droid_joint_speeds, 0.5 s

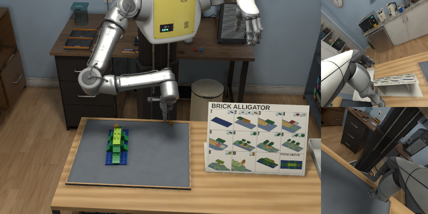R joints 36 44 -58 123 90 -93 -83, 364 -141 77, 0 0 -100, -94 34 0, 14, tips 15 30 134, 16 72 136, 7 47 80, -11 43 71. L joints 99 59 -61 126 79 -96 87, 579 98 552, 0 0 -100, -100 0 0, 104, tips 9 10 133, 25 -112 135, 6 -113 135, -11 -113 131. Torso joints 832. Base. Camera 1781 -710 1222, -76 29 -58, 36 93 1

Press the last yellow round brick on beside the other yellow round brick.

[0.10, -0.22, -0.16, -0.16, -0.06, -0.10, -0.18, 0.87, 0.000, 0.000, 0.000, 0.000, 0.000, 0.000, 0.000, 0.000, 0.000, 0.000, 0.000, 0.000, 0.00, 0.00, 0.00, 0.00, 0.00, 0.00, 0.00, 0.00, 0.000, 0.000, 0.000, 0.000, 0.000, 0.000, 0.000, 0.000, 0.000, 0.000, 0.000, 0.000, 0.000, 0.000, 0.000, 0.000]
